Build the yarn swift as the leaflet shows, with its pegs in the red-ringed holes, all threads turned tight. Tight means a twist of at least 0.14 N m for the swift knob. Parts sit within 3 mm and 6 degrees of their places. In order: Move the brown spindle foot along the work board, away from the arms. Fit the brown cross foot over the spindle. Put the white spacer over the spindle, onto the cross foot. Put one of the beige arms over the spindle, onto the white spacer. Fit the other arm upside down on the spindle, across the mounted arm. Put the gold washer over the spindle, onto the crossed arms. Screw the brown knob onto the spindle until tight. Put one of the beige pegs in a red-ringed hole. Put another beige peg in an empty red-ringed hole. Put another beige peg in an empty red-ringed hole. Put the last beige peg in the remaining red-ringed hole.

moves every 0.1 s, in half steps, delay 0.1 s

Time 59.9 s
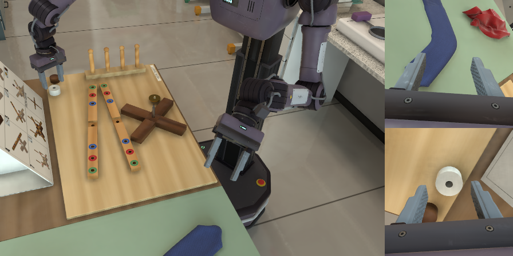C542 R390703523500600500438500421057e441602568 L531660390463557427408466519060e609667489

R505532502
R503520501498500501460
R504510503498500501460
R504502503501500502460
hold
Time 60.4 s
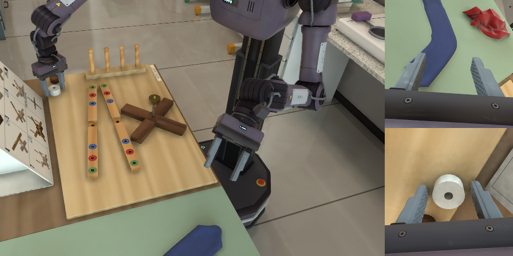C542 R390710523500600500438500421057e442606567 L531660390463557427408466519060e609667489

R503498501500500500460
R503498501500500500461
hold
hold
hold
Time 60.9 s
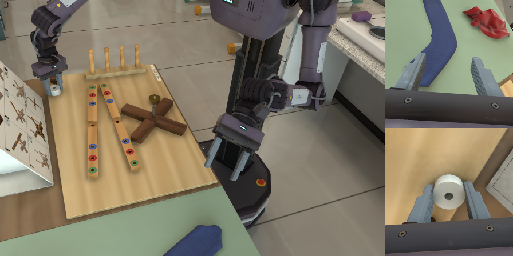C542 R390710523500600500438500421039e442606566 L531660390463557427408466519060e609667489

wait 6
R519486496
R538470490
R566446483
R594426475
R610414468e495450535
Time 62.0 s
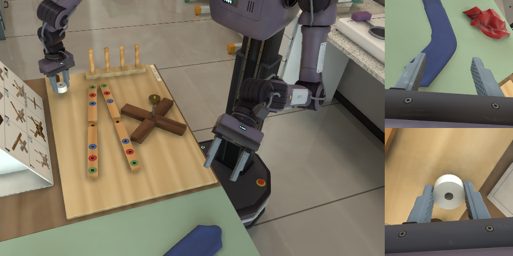C542 R403700519499600500438500421039e440598576 L531660390463557427408466519060e609667489

R619414463
R621432462
R621456462
R622478464
R622492464e505498460
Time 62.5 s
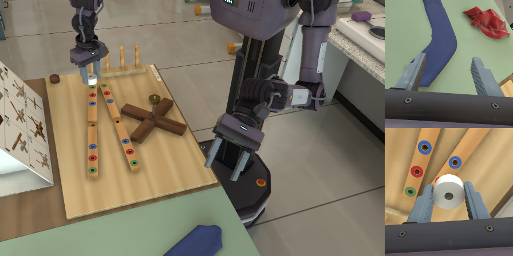C542 R435684508499600500438500421039e440591578 L531660390463557427408466519060e609667489

R621498462e511482446
R621498462e515480437
R620498465e517492436
R619502463e522504428
R611512465
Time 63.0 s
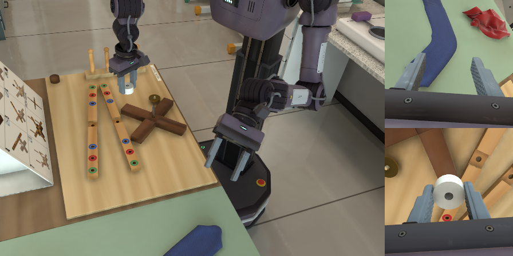C542 R467685497500600500438500421039e444589562 L531660390463557427408466519060e609667489

R598522470
R572526480
R544524489
R520514495
R505504502
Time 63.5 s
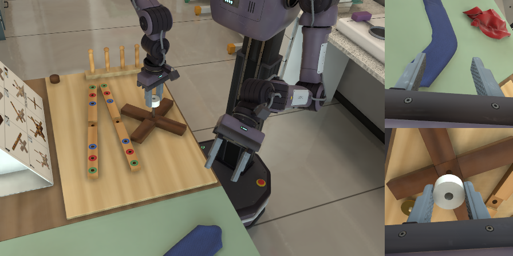C542 R485691492500600500438500421039e449593549 L531660390463557427408465519060e609667489

hold
R499498503
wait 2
R498498501
R497498502
hold
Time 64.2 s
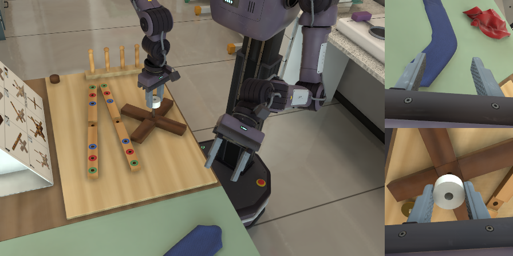C542 R484691492500600500438500421039e449593550 L531660390463557427408465519060e609667489

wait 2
R499500503
R498500505
R497502506
hold
R499504503
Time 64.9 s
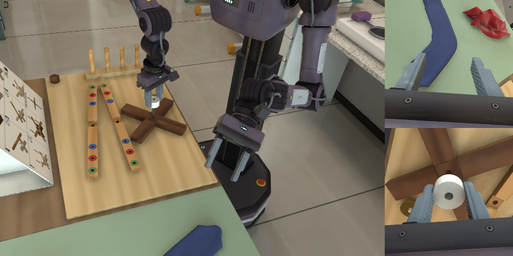C542 R483691492500600500438500421039e448594550 L531660390463557427408465519060e609667489

R501506502
R501508502
R501510502
R501508502
R502506503
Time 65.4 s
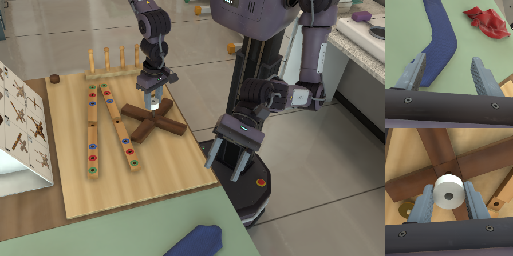C542 R483693492500600500438500421039e448595550 L531660390463557427408465519060e609667489

R502506503
R502506503
R501498502
hold
hold
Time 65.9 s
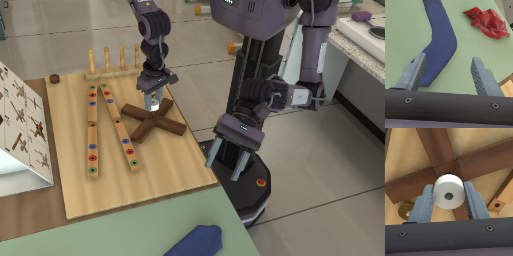C542 R483694492500600500438500421039e448595550 L531660390463557427408465519060e609667489

hold
hold
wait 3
R500494504
hold
R502494503
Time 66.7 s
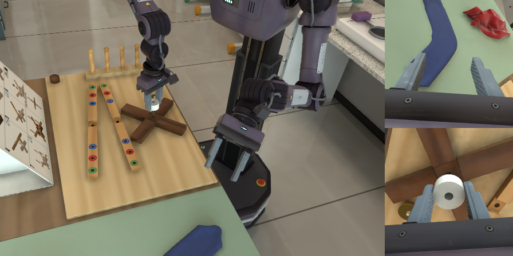C542 R483693492500600500438500421039e448595550 L531660390463557427408465519060e609667489

R503498501
R501504502
R501508502
R501506502
R501506502
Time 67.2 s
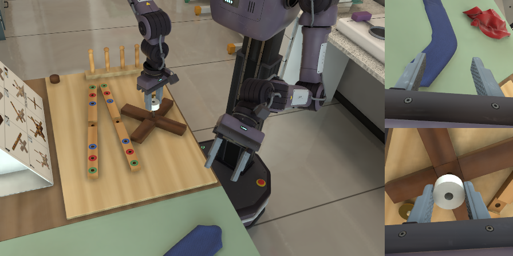C542 R484694492500600500438500421039e448595550 L531660390463557427408465519060e609667489

R501510502
R501498502
hold
hold
hold
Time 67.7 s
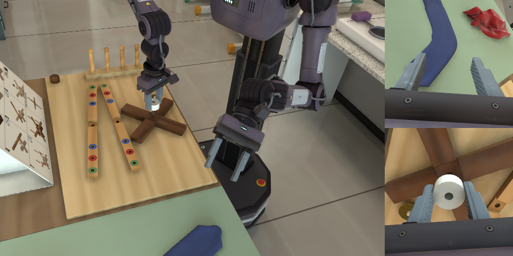C542 R484694492500600500438500421039e448595550 L531660390463557427408466519060e609667489

hold
hold
hold
R499496503
hold
